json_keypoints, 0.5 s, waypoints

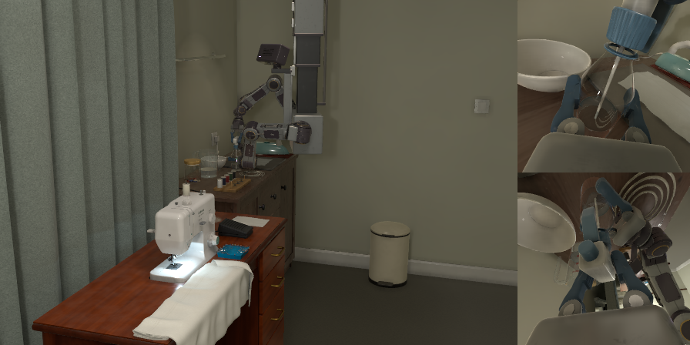R 389 -131 177, 12 42 -90, -97 25 -1, 20. L 392 -141 72, 52 -85 -7, -85 -53 -1, 62. Base. Camera 288 3312 776, -1 -97 -22, -100 1 0
{"right": {"points": [375.0, -181.2, 284.9, 408.7, -136.0, 177.0, 369.5, -126.0, 176.5]}, "left": {"points": [328.9, -39.1, 80.3, 357.2, -162.3, 71.2, 426.6, -119.4, 72.3]}, "base": [0.0, 0.0, 0.000]}

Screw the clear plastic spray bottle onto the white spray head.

{"right": {"points": [355.8, -171.4, 283.2, 395.8, -138.1, 174.7, 380.5, -125.3, 174.8]}, "left": {"points": [329.4, -38.6, 80.1, 361.8, -159.4, 71.7, 423.4, -121.1, 71.7]}, "base": [0.0, -0.1, 0.000]}
